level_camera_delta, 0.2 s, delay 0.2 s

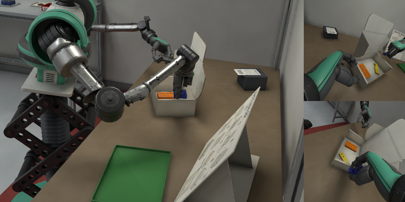R 127 626 1346, -3 100 -2, 5 2 100, 13, tips 15 31 124, 24 58 125, 6 59 125, -10 42 56, -22 41 51. L 69 609 1684, -8 57 -82, -100 -4 7, 35, tips 15 -22 124, 24 -72 126, 6 -72 126, -10 -40 67, -21 -39 60. Base. Camera 748, 2 44 90, 100 -4 0

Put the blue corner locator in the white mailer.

R508517610501483499487t502520493i498490496m499490496r500500501l500500501 L500500500500500500501t500500500m501500500r500500500l501500499 B500500500
